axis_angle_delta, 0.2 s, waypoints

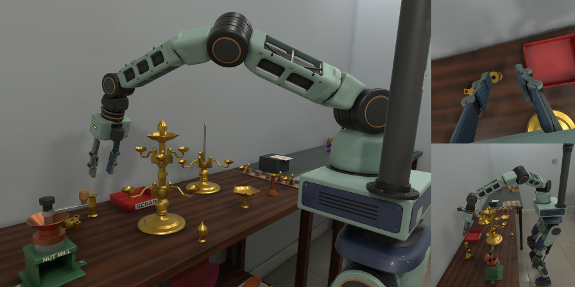R 676 342 153, 38 2 -93, 3 -100 0, 46. Base. Camera -216 786 413, 67 -72 -18, -73 -68 3

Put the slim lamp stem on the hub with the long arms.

position: 0.2 2.8 -3.1; rotation: 0.12 -0.69 -0.72 1.8
base: 0.0 0.0 0.0
